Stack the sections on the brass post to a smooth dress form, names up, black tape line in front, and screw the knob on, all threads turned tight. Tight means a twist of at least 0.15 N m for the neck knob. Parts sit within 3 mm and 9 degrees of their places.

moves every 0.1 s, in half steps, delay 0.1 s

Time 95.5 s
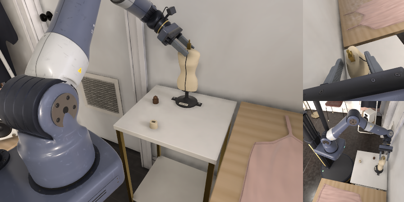C532 R532564448570560462452500412058e464488400

hold
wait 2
R482488507
R463478518
R440478521
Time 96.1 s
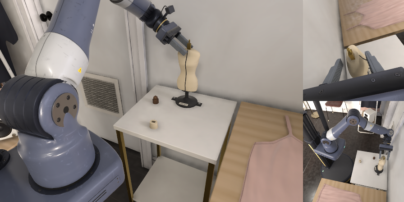C532 R529563449570560462453500412058e463488400

R426490517501500502495
R422518497501502502500
R429546470501504502497
R441564453501504502500
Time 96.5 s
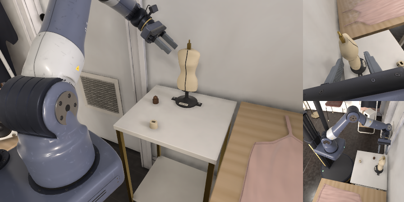C532 R511566450569561462452500413050e454486401

R453566443500504500500
R461570437500506500500
R462568435501506502500
R464570431
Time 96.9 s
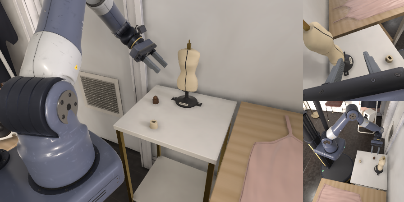C532 R503580439568561460449501414050e452485401

R467568431500504503500
R468566433500506503500
R468568430501506502500
R470566429501504502500
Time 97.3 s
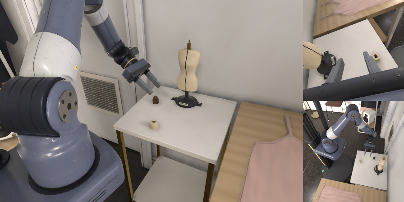C532 R494597422566562458446500416050e449488403

R472562435501504502500
R477550447501504502500
R483538457500504503500
R491518476
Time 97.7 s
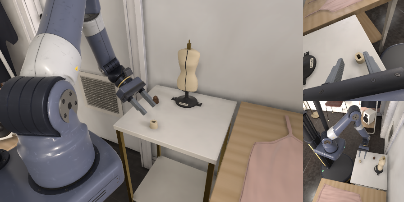C532 R489609410565562456444500417050e448492407

hold
hold
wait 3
R502500499
hold
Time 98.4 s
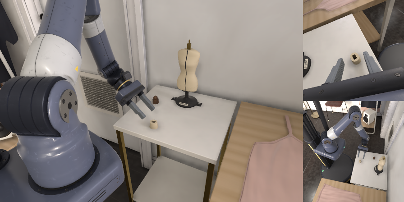C532 R489609410564563456443500418050e448492407

hold
hold
R509514492
R515528487
R519536485
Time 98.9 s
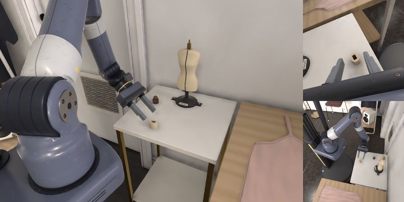C532 R490612409564563456443500418050e449493408

R519538485
R518534488
R515524490
R508512494
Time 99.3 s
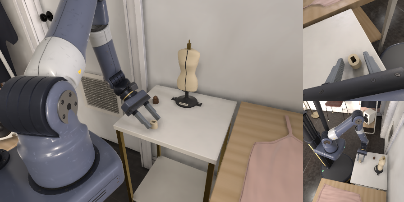C532 R494620406564563456443500418050e453499412

hold
hold
R500498497503500500476
hold
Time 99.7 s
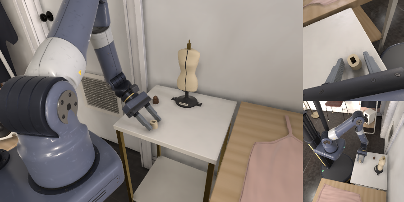C532 R495621406564563456443500418045e454500412

R500500497500500500500
hold
hold
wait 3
R502474499
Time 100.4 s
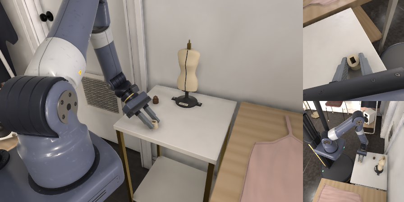C532 R495620405564563456443500418028e454500413

R502448499
R499436496500514500500
R496434495502528499500
R497444497502534499500
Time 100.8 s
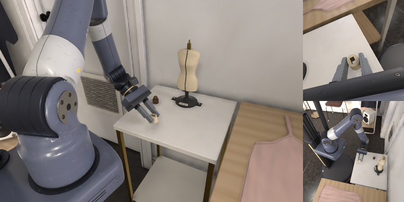C532 R494610405561563452438500422028e454491405

R496458495500538500500
R496466498500540500500
R496470498502538499500
R496472498502538499500
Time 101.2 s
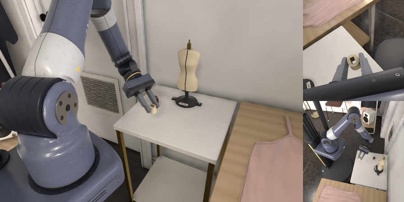C532 R494601405547563439420501440028e456488403

R496472501501538502500
R496472501501538502500
R496474501502538499500
R495474504502538499500
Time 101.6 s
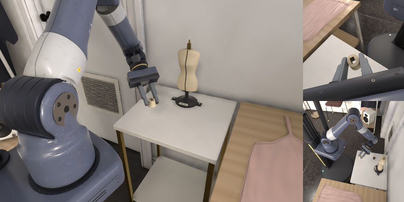C532 R493594406525564428405502469028e462487400

R495472504500538500500
R495472504500538500500
R497474505503538500500
R498474507503538500500
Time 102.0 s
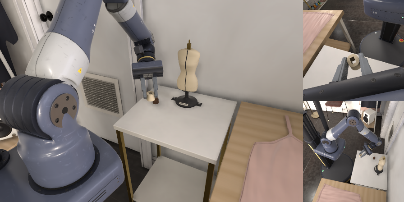C532 R492589407506565424400502494028e466487399

R498472507500538500500
R498474510500538500500
R499474511501538502500
R500472510501536502500
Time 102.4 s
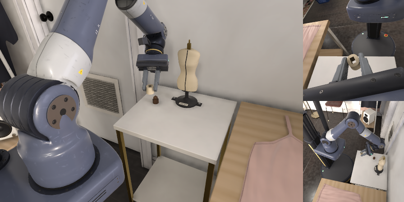C532 R491583409481566427404502527028e473487396

R502472512503538500500
R501472514503538500500
R503472516500538500500
R506474516500538500500
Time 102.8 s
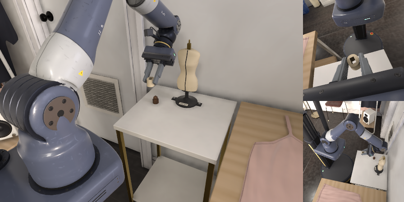C532 R491577412463567435414501550028e476487393

R508476516501540502500
R510474518501540502500
R511474520501538502500
R512476521503536500500
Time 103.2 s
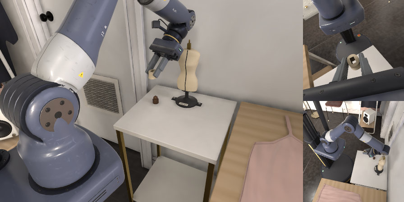C532 R494571417444567451435500576028e482487389

R515476521500538500500
R516474523500538500500
R518474524501538502500
R519472523501538502500
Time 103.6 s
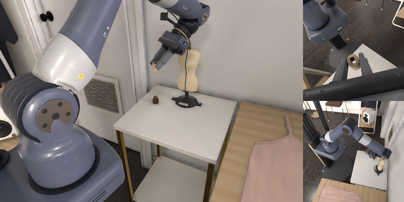C532 R497566423432567470459500591028e486486385

R523472525501538502500
R524470527501538502500
R526470525501538502500
R530468527501540502500
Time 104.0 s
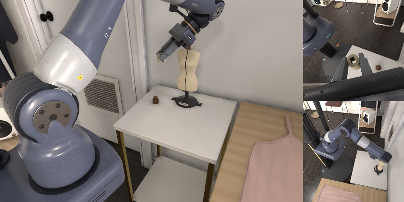C532 R502560429425566491487499599028e489486381

R530470527501540502500
R531470529500538500500
R534468529500538500500
R538468531501538502500
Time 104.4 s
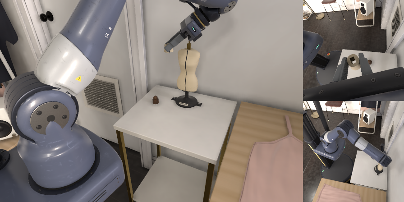C532 R509553435426566513517499599028e491485377

R538470528501538502500
R541470531501540502500
R541472531501538502500
R547478532501538502500
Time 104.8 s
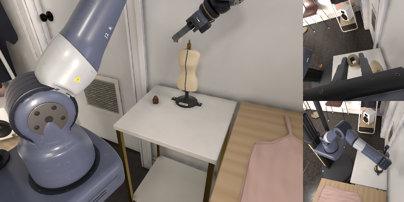C532 R519547442432564535545499589028e492484374

R548486533501536502500
R540504527500526503500
R527520517501516502500
R512516508501510502500
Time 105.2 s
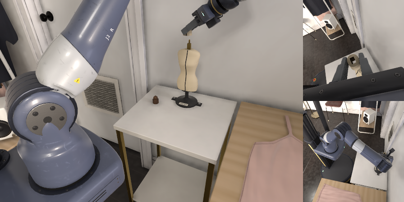C532 R528546449440563549564500577028e495486374

hold
hold
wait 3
R497498497
hold
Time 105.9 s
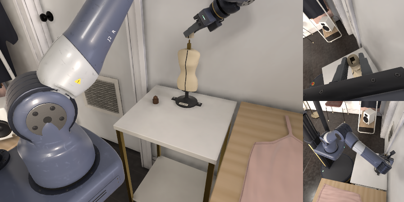C532 R529547450442563551566500575028e495486374

hold
hold
R499508498
R499520498
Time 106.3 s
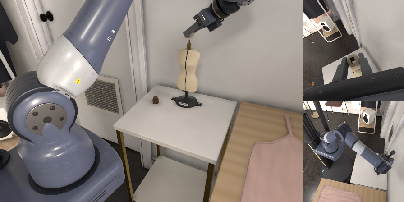C532 R529547449442563551566500575028e495486373

R499524498
R499524498
R499526498
R499528498
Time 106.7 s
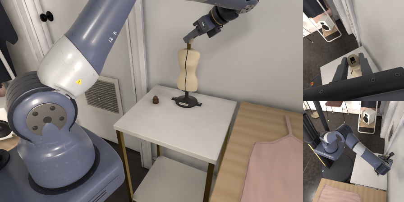C532 R529553450442563551566500575028e496488374

R499526498
R499522498
hold
R499502498
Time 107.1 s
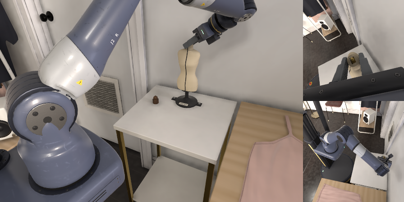C532 R529559450442563551566500575028e498489375

hold
hold
R499500498502500499518
hold
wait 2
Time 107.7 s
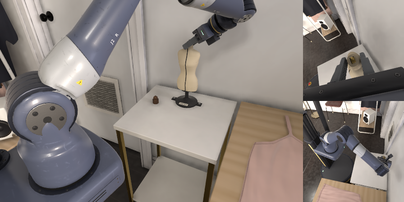C532 R529559450442563552566499575043e498489375

hold
hold
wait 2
R513486484
R525472474499498498500
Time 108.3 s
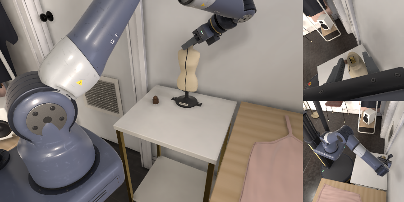C532 R529559449442563552566499575046e498489375

R521456475496496493500
R505448488496494485500
R474462506494490477500
R445484525490486472500
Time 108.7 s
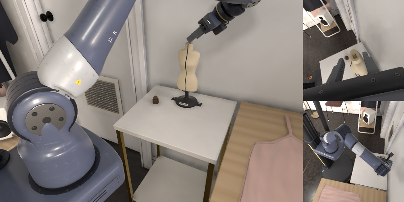C532 R531549446447571547562495578046e494485373

R428510526489484470500
R422530515489482470500
R426548501487484472500
R429562496486484473500
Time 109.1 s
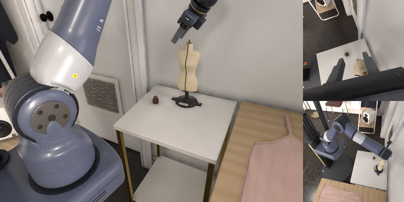C532 R515555450459585534550490586046e481477375

R437572492486482473500
R443582490486482473500
R451588491486482473500
R458592493486482473500
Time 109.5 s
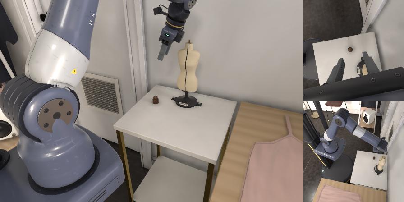C532 R503571449472594521538491592046e474475378

R469594497487482475500
R477596498487482477500
R485596497487482477500
R489594499488482476500
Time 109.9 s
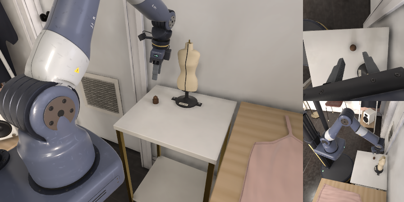C532 R497592449488599508523495597046e471479386

R493574501490486482500
R494554499493490488500
R496528498496494493500
R499508498
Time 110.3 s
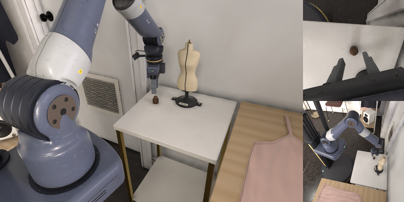C532 R495608450499600500513500599046e470486396

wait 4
R500498497
R502498496
hold
hold
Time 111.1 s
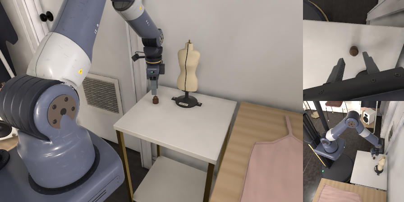C532 R495608449500600500512500599046e470487397

hold
R500516500
R500536500
R500550500
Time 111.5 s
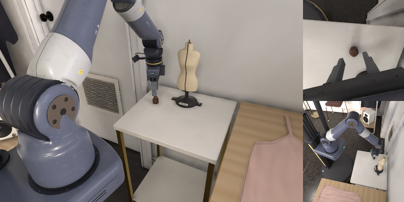C532 R495611449500600500512500599046e470488397

R502550499
R500542497
R500528497
R500516500
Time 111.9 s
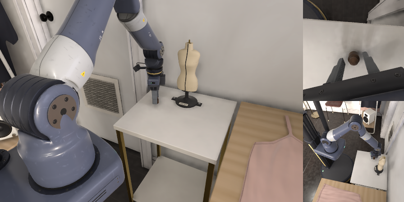C532 R496621449500600500512500599046e472494402

hold
hold
R500496497502500499472
hold
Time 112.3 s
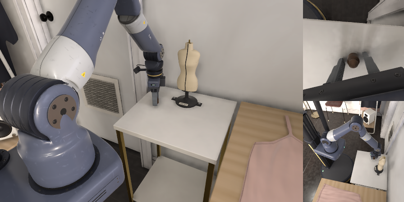C532 R496622450500600500512500599045e473495403

hold
hold
hold
hold
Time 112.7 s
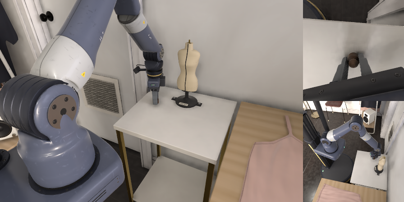C532 R496622450501600500512499599027e473495403

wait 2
R499476498
R499448498
R505422503501492502500
R512406508500482503500
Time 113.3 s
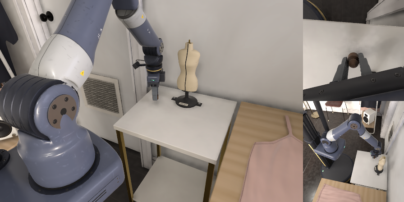C532 R496612450500600501510499599027e471490399

R519396513500474503500
R521398513500470503500
R527394514501468502500
R529396513501468502500
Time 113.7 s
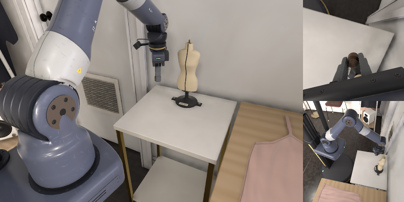C532 R500592453499600501491499600027e469483393

R532396510500466500500
R536400506499466498500
R542400504499466498500
R546402499499466498500
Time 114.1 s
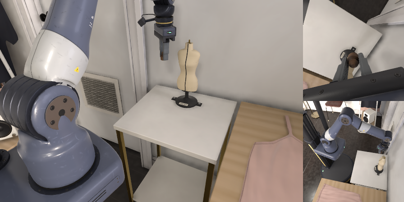C532 R508569455499600501466499594027e469478387

R552408491500468497500
R558412486500468497500
R566424477500468497500
R570442471500470500500
